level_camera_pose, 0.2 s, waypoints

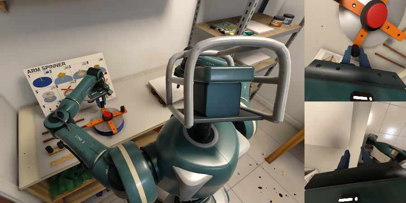R 201 582 699, 0 100 -1, 79 -1 -61, 34. L -260 676 636, -2 100 -1, -70 -2 -71, 23. Base. Camera 771, 4 71 70, 100 -5 0
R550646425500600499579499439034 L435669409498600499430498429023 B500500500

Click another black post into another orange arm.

L435668409499600499430498429015
